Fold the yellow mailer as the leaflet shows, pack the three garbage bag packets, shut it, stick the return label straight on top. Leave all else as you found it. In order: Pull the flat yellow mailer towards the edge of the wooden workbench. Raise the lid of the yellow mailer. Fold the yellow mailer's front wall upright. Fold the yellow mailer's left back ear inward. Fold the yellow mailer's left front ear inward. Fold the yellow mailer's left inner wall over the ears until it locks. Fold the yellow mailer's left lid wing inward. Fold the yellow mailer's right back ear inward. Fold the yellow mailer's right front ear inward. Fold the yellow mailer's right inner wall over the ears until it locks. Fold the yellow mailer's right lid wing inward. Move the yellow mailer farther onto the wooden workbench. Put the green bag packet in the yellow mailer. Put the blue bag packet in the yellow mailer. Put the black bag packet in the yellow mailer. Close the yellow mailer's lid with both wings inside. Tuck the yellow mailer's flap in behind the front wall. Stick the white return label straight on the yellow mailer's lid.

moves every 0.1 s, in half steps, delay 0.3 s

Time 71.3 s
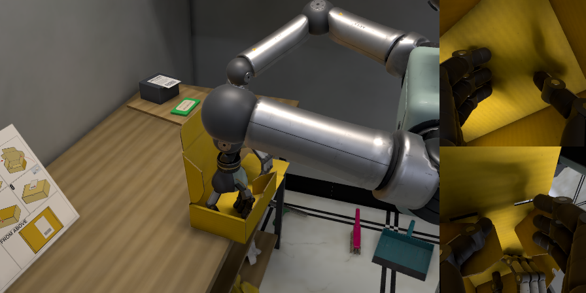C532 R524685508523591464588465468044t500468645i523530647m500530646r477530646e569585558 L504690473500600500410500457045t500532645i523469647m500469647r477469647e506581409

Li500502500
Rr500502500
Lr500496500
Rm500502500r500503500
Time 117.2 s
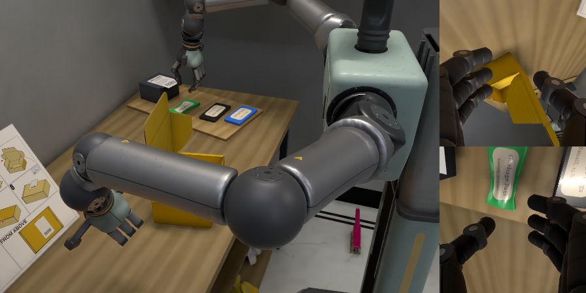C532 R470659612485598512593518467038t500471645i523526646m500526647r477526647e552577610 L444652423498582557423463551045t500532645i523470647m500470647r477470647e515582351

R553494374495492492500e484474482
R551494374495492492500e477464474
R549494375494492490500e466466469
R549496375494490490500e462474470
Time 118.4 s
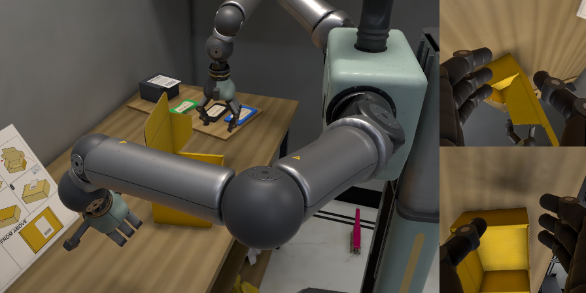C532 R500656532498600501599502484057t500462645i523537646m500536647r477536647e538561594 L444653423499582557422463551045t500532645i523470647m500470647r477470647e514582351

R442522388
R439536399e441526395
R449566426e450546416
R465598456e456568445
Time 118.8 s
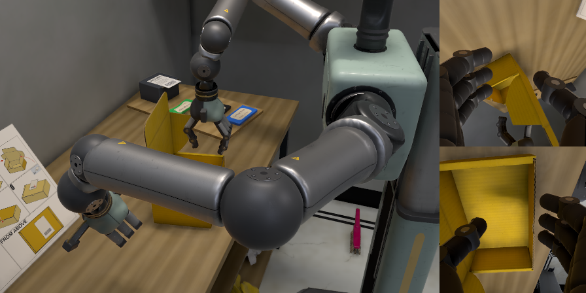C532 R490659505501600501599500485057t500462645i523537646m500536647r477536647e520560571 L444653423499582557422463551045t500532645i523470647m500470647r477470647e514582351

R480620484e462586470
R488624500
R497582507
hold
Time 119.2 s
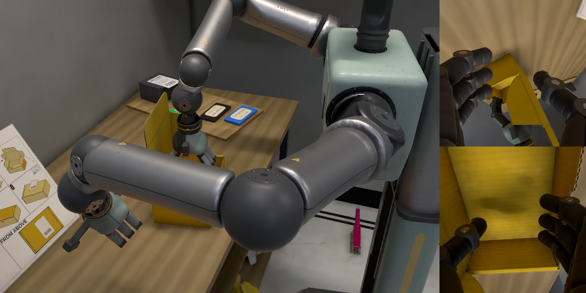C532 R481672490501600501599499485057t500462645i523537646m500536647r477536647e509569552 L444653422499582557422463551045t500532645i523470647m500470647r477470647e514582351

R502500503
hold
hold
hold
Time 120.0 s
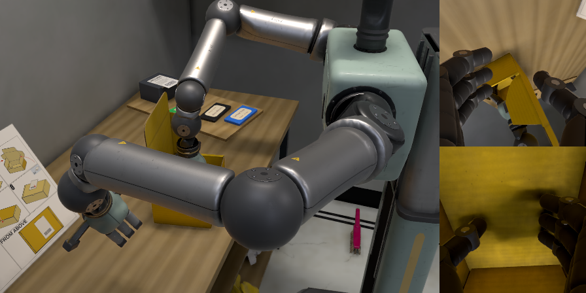C532 R479690490500600500599500485057t500462645i523537646m500536647r477536647e505581550 L444653423499582557422463551045t500532645i523470647m500470647r477470647e515582351

Rt500499500i500501500m500501500r500501500
Rt500496500i500505500m500505500r500505500
Rt500493500i500507500m500507500r500507500
hold
Rr500504500
hold
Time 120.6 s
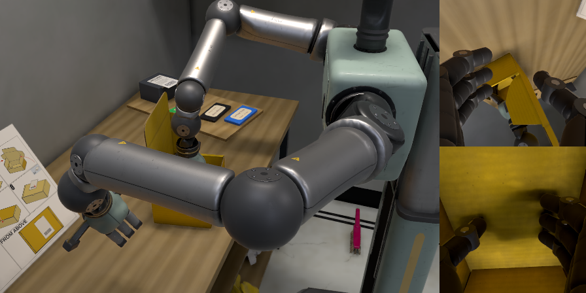C532 R479690490500600500599500485059t500461645i523538646m500538647r477538647e505581550 L444653423499582557422463551045t500532645i523470647m500470647r477470647e515582351

Rm500501500
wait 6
R503480501
R503460501
R504450502
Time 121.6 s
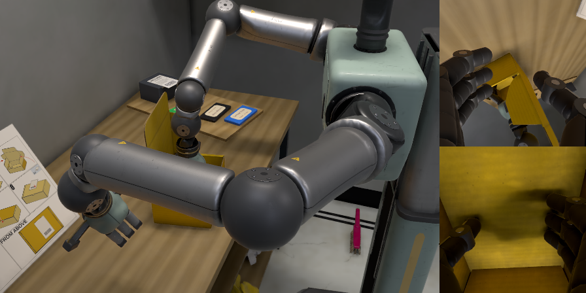C532 R479690490500600500599500485071t500455645i523543646m500543647r477544647e505581550 L444653423499582557422463551045t500532645i523470647m500470647r477470647e515582351

R502450503
R501466502
R501486502
hold
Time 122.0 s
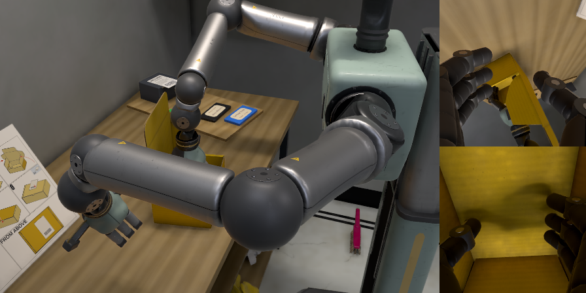C532 R479683490500600500599500485071t500455645i523543646m500543647r477544647e506577551 L444653423499582557422463551045t500532645i523470647m500470647r477470647e515582351

hold
hold
R504498502
R505480508t500497500i500503500m500503500r500503500
R514438526i500504500m500504500
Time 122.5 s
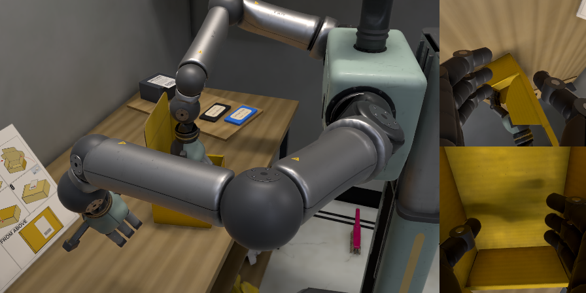C532 R479679490500600500599500485071t500455645i523543646m500543647r477544647e507575552 L444653423499582557422463551045t500532645i523470647m500470647r477470647e515582351

R531416546t500497500r500503500
R559438564e541456573
R578468579e546472585
R576486591e551488596
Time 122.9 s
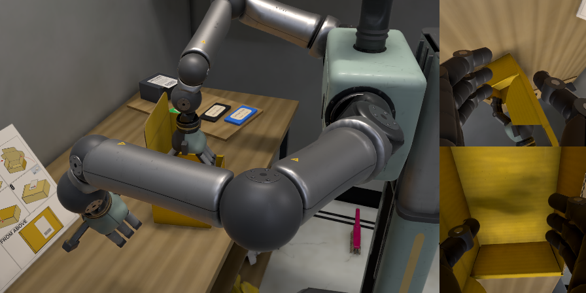C532 R480670494500600500599500485075t500453645i523546646m500546647r477546647e509571555 L444653423499582557422463551045t500532645i523470647m500470647r477470647e515582351

R565494601e556498597
R554498608e565504596
R532498612500502500500e571508590
R497498613501508502500e565514577
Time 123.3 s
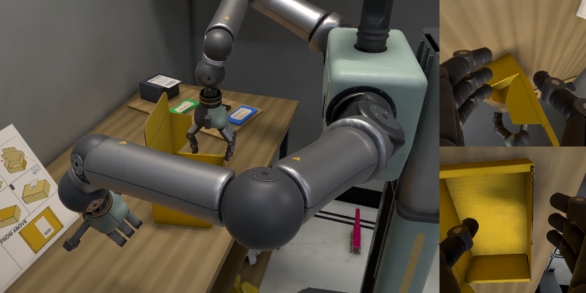C532 R496664512499600500599501485077t500452645i523547646m500547647r477547647e519564574 L444653423499582557423463551045t500532645i523470647m500470647r477470647e515582351

R470498613502512503500e556516559
R461500614503514505500e551514548
R460500613503514505500
R460498613504516507500
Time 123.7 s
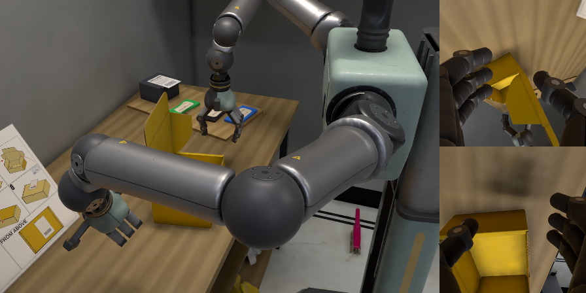C532 R499663536498600500598501481078t500452645i523547646m500547647r477547647e534566594 L444653423499582557423463551045t500532645i523470647m500470647r477470647e514582351

R462498613504516507500
R462498613504514507500
R460498613503514505500e521510515
R460498613503514505500e515506509
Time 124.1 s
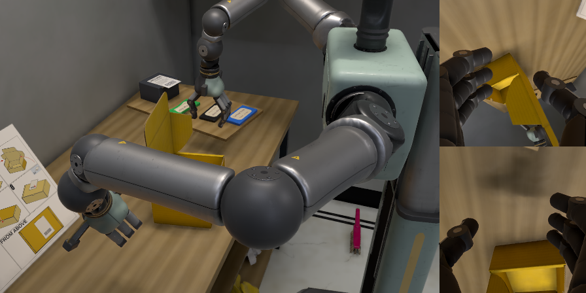C532 R489664561495600502595506470078t500452645i523547646m500547647r477547647e546570604 L444653423499582557422463551045t500532645i523470647m500470647r477470647e514582351

R460498610504514507500e509508506
R462498609504514507500e503510505
R461498612504516507500e493508500
R461498612504516507500
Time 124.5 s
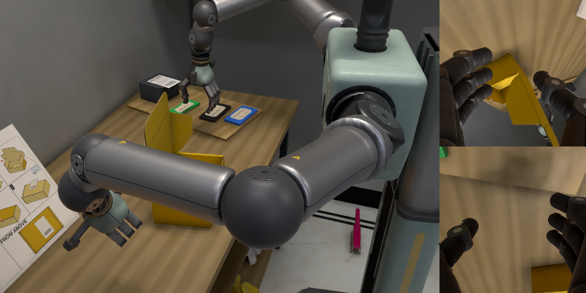C532 R480664586491600505591510461078t500452645i523547646m500547647r477547647e552573609 L444653423499582557422463551045t500532645i523470647m500470647r477470647e515582351

R460502610503514505500
R461508607502514503500
R466528590498512497500
R481568552488506484500
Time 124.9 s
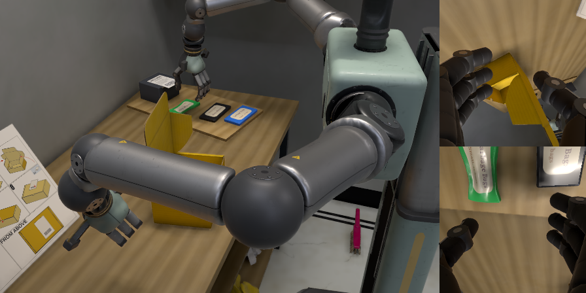C532 R471663611488599508586514451078t500452645i523547646m500547647r477547647e552575609 L444653423499582557423463551045t500532645i523470647m500470647r477470647e515582351

R490586518484502479500e399550441
R495554503492502486500
hold
hold
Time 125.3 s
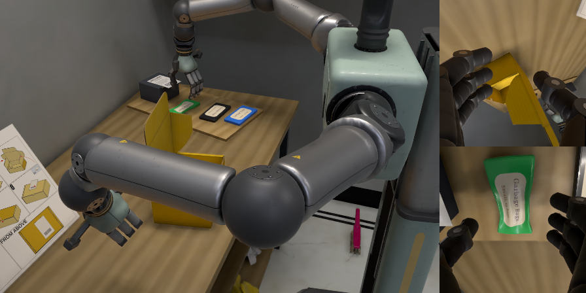C532 R465671626494600504583507445078t500452645i523547646m500547647r477547647e540580604 L444653423499582557423463551045t500532645i523470647m500470647r477470647e515582351

hold
hold
hold
R500502496
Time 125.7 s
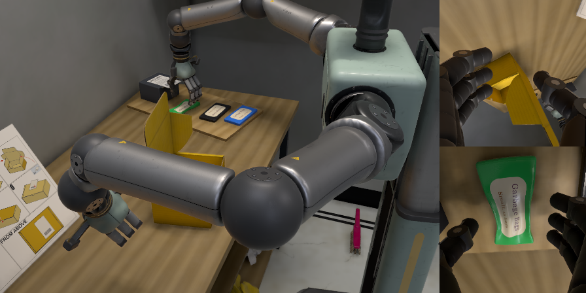C532 R465678627500600500583500444078t500452645i523547646m500547647r477547647e532584599 L444653423499582557423463551045t500532645i523470647m500470647r477470647e515582351

hold
hold
hold
hold
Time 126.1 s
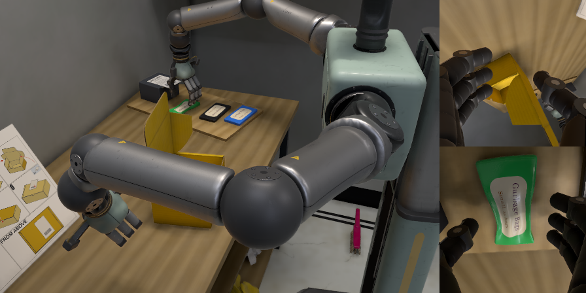C532 R464679626500600500583500444078t500452645i523547646m500547647r477547647e532584599 L444653423499582557422463551045t500532645i523470647m500470647r477470647e515582351

R504520495499498498500t500501500i500499500r500499500
R506540494499496498500t500503500i500496500m500496500r500496500e489536497
R505540497t500505500i500497500m500498500r500498500e488542496
R503528501t500516499i500492500m500493500r500493500
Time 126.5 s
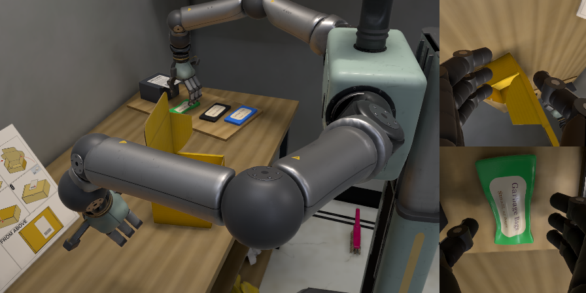C532 R464679626500600500583500444078t500452645i523547646m500547647r477547647e532584599 L444653423499582557422463551045t500532645i523470647m500470647r477470647e515582351

R502524499t500501500i500498500m500498500r500498500
R503522498t500498500
R503514498t500494500i500502500r500501500
Rt500495500
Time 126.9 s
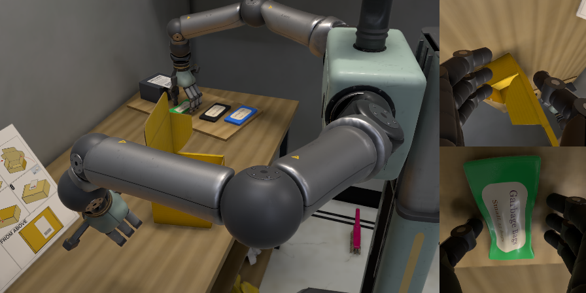C532 R465687626501600500584499445065t500460645i523542646m500543647r477542647e531590599 L444653423499582557423463551045t500532645i523470647m500470647r477470647e515582351

Rt500496500r500502500
Rt500496500m500502500r500503500
Rt500501500i500499500m500499500r500499500
R502506499t500505500i500495500m500495500r500495500
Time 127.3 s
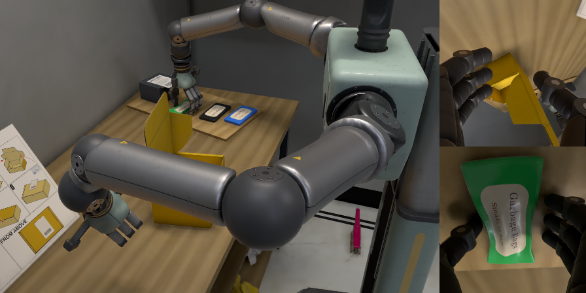C532 R465688625501600500584499445067t500457645i523541646m500542646r477541646e530592599 L444653423499582557423463551045t500532645i523470647m500470647r477470647e515582351

R502502499t500509500m500491500
R503500501t500510500i500495500m500495500
Rt500505500i500495500m500495500r500495500
Rt500505500i500495500m500495500r500495500
Rt500505500i500495500
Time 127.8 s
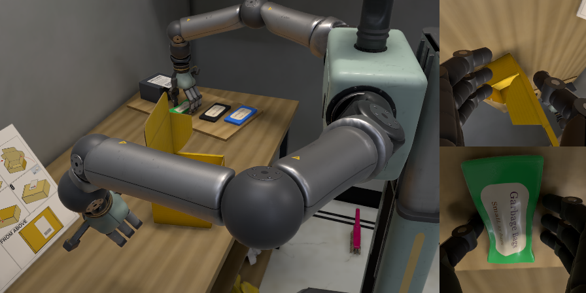C532 R465688625501600500584499445060t500460645i523538646m500537646r477538646e530592599 L444653423499582557422463551045t500532645i523470647m500470647r477470647e514582351

Rt500506499i500497500m500498500
Rt500520496i500490499m500491499r500491499
Rt500531490i500483497m500485497r500484497
Rt500529490i500482497m500484497r500484497
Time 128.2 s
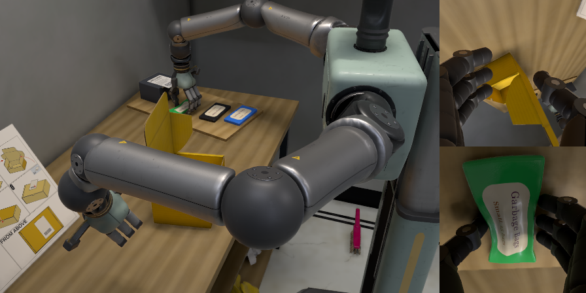C532 R465688625501600500584500445051t500464645i523534646m500533646r477534646e531592599 L444653423499582557422463551045t500532645i523470647m500470647r477470647e515582351

Rt500519494
Rt500508499i500491499m500491499r500492499
Rt500500502i500496500m500495500r500496500
R502504499t500498502m500496500r500497500
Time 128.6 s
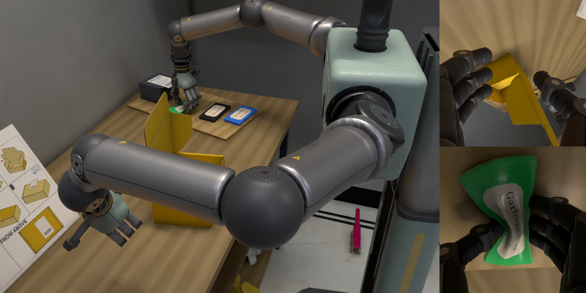C532 R465688625501600500584499445026t500482641i523525645m500525645r477525645e531592599 L444653423499582557423463551045t500532645i523470647m500470647r477470647e515582351

R502502499t500498502i500499501m500498501r500498501
R503492501t500499501r500499501
R503480501t500501500i500499500m500498500
R503462498t500501500m500498500
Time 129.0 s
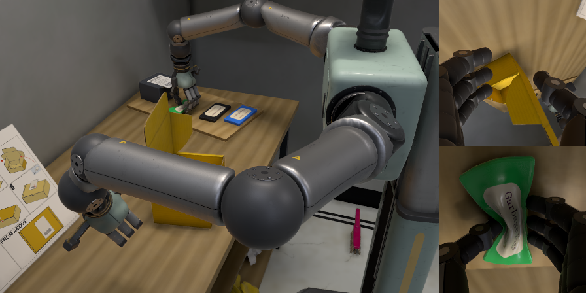C532 R465688625501600500584499445026t500480643i523523646m500523645r477523646e531591599 L444653423499582557423463551045t500532645i523470647m500470647r477470647e515582351

R503448498
R504462500i500499500r500498499
Rt500498500i500502500m500502500r500501499
Rt500494500i500505500m500506500r500505500
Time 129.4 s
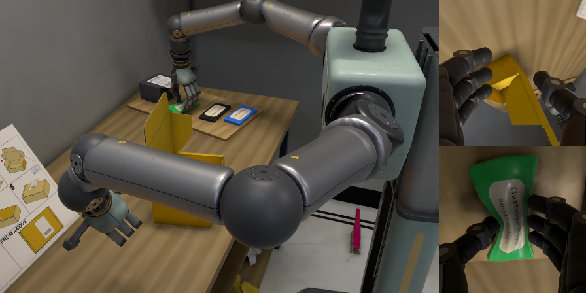C532 R465682625501600500584499445030t500476645i523523646m500523646r477524647e532589599 L444653423499582557422463551045t500532645i523470647m500470647r477470647e515582351

R500500500t500491500i500508500m500509500r500509500
Rt500492500
hold
Rt500498500i500501500m500501500r500501500
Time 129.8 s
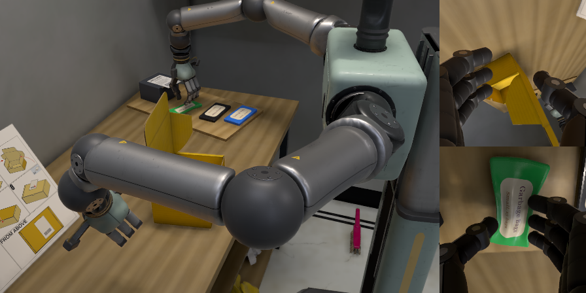C532 R465679625501600500584499445035t500473645i523526646m500526647r477525646e532587599 L444653423499582557422463551045t500532645i523470647m500470647r477470647e515582351

R503504498500506500500t500496500i500504500m500503500r500503500
R503510498500514500500t500493500i500507500m500506500r500506500
R503512498500516500500t500492500i500508500m500507500r500508500
R503510498498516501500m500506500
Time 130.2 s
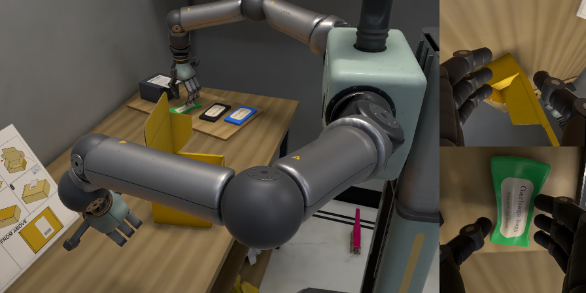C532 R465679625501600500583499445046t500467645i523531646m500531647r477531646e532587599 L444653423499582557422463551045t500532645i523470647m500470647r477470647e515582351

R502510496498518501500r500503500
R502512496500516500500
R503518498500510500500
R502522499499504498500
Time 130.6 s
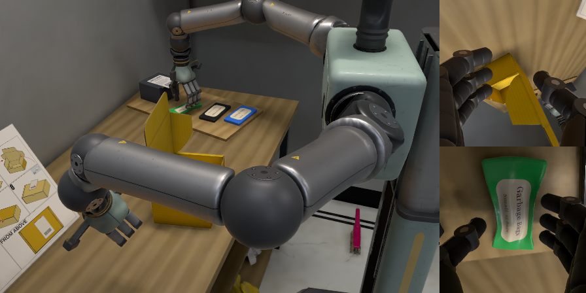C532 R465682625501600499576499435060t500460645i523538646m500538647r477538646e532589600 L444653423499582557422463551045t500532645i523470647m500470647r477470647e515582351

R503526501499500498500
R502524499
R503514498
hold
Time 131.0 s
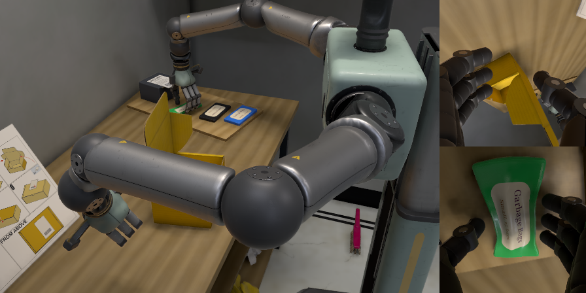C532 R465686625502600499572498430062t500460645i523539646m500539647r477539646e531591599 L444653423499582557422463551045t500532645i523470647m500470647r477470647e515582351

hold
hold
Rt500503500i500497500m500497500r500497500
Rt500507500i500493500m500493500r500493500
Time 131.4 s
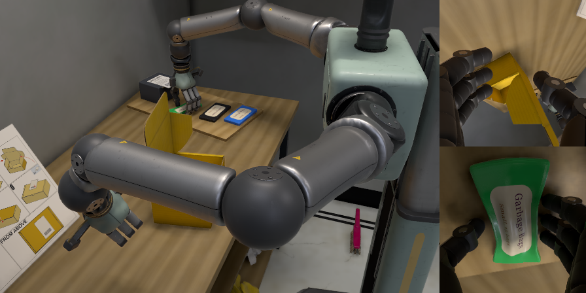C532 R465688625501600499572499430061t500460644i523539646m500539646r477539646e530593599 L444653423499582557423463551045t500532645i523470647m500470647r477470647e515582351

Rt500510500i500490500m500489500r500490500
Rt500508500i500497500m500497500r500497500
Rt500521496i500491499m500491499r500491499
Rt500533489i500485496m500485496r500485496
Rt500535487i500482496m500482496r500482496
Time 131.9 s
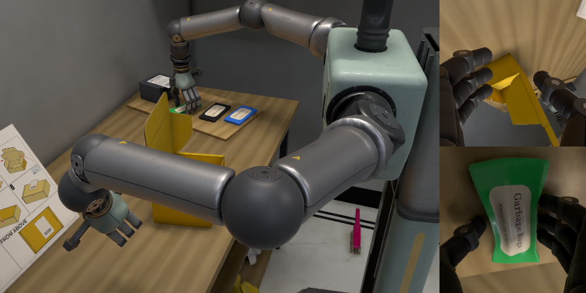C532 R464688625501600499572499430055t500462645i523534646m500534646r477534646e530593599 L444653423499582557422463551045t500532645i523470647m500470647r477470647e514582351

R503506501499500498500t500526490i500483496m500483496r500483496
Rt500514496i500488498m500488498r500488498
Rt500505500i500492499m500490499r500492499
Rt500499502i500496500m500493500r500496500
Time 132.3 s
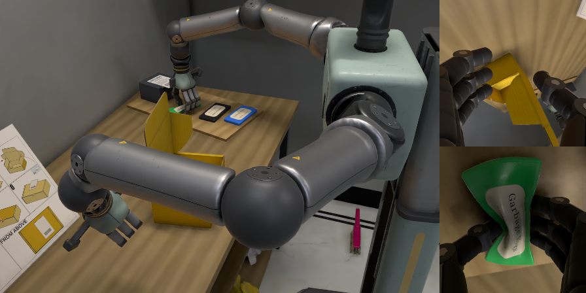C532 R465689625501600499572498431029t500480641i523526645m500526645r477526645e530593599 L444653423499582557422463551045t500532645i523470647m500470647r477470647e515582351

Rt500497503i500498501m500495501r500498501
Rt500498502i500498501m500496501r500498501
Rt500499501i500499500m500497500r500498500
hold
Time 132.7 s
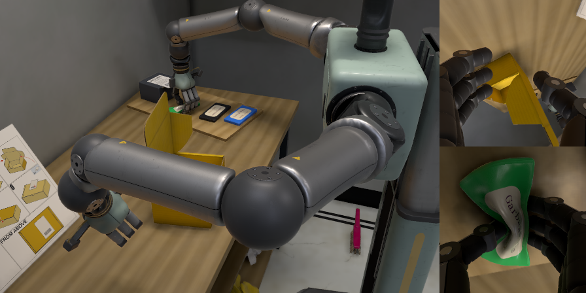C532 R465689624502600498572497431022t500484641i523521645m500523645r477521645e529594598 L444653423499582557423463551045t500532645i523470647m500470647r477470647e514582351

Rt500500501i500498500m500497500r500497500
Rt500500501i500498500m500498500r500498500
R504504502t500499501i500498500
R504496502
R503490501501500502500
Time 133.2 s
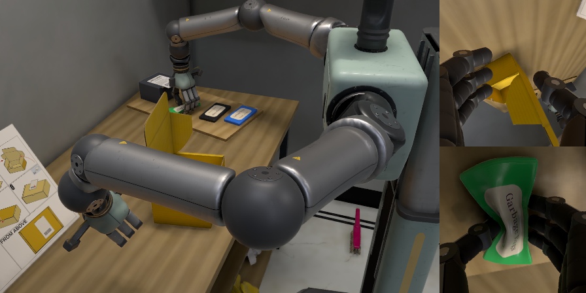C532 R465688624502600498572498430029t500478644i523524647m500524647r477524647e529593598 L444653423499582557423463551045t500532645i523470647m500470647r477470647e514582351

R504484500i500498500
R506470499501500502500t500503499
R503452498
R503454498
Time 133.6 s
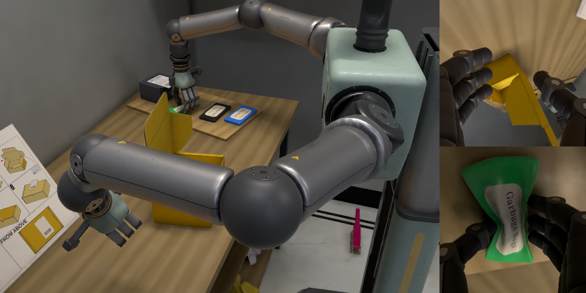C532 R464687625501600499572498430034t500474645i523524647m500525647r477524647e530593599 L444653423499582557422463551045t500532645i523470647m500470647r477470647e514582351

R503476498
Ri500498499
hold
hold
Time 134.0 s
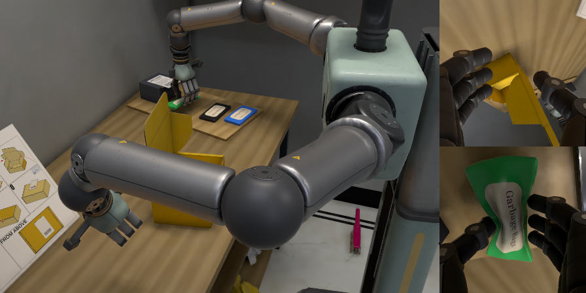C532 R465679625501600499572499431034t500473645i523525647m500525647r477524647e532588600 L444653423499582557423463551045t500532645i523470647m500470647r477470647e515582351

hold
hold
R504496500
hold
hold
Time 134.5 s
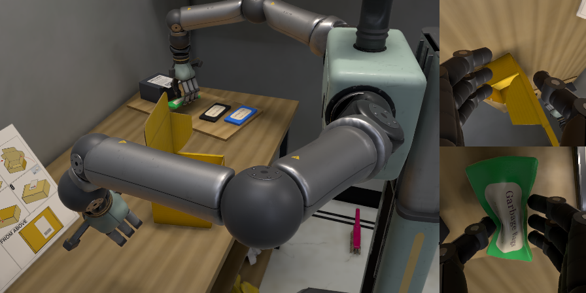C532 R465679625501600499572499431034t500473645i523525647m500525647r477524647e532588600 L444653423499582557422463551045t500532645i523470647m500470647r477470647e515582351

R503498498r500498499
hold
R503490498501500502500
R507448496510500512500r500498500
R510408489517498523500
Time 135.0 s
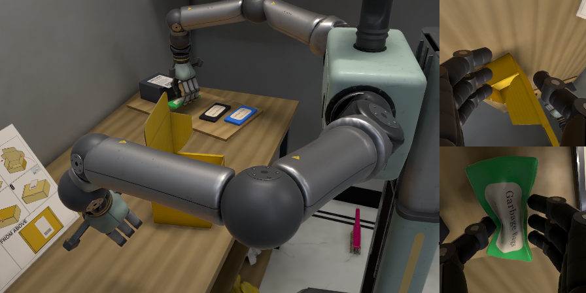C532 R465679625501600499572499431034t500473645i523525647m500525647r477524647e532588600 L444653423499582557422463551045t500532645i523470647m500470647r477470647e515582351

R523408457514492522500
R535436421509486511500
R539468397504482502500e534480512
R539492386500478496500e514476500
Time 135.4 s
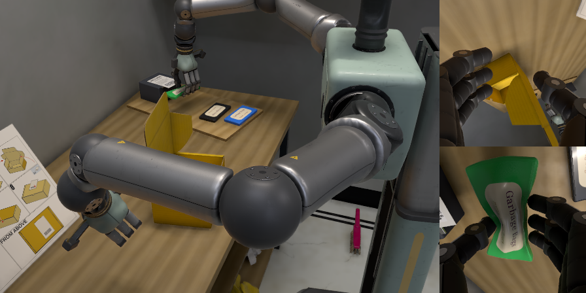C532 R466666623490599507572512432034t500473645i523525647m500525647r477525647e543582607 L444653423499582557423463551045t500532645i523470647m500470647r477470647e515582351

R541504385497478492500e501480494
R545504384495478492500e493488493
R547502383495478492500e487480487
R544500382496478493500e478472481
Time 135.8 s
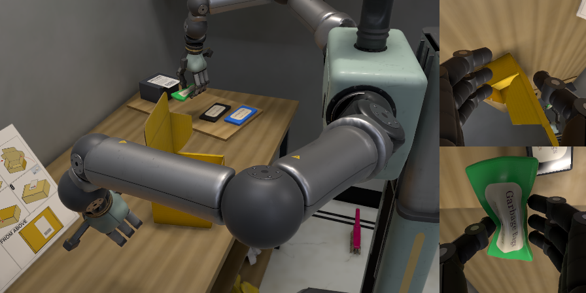C532 R474660601487599508581515443034t500473645i523525647m500525647r477525647e554576611 L444653423499582557422463551045t500532645i523470647m500470647r477470647e514582351

R544502382497478492500e472476478
R545502384497478492500e465482475
R544502385496478493500e460484471
R544502385496478493500
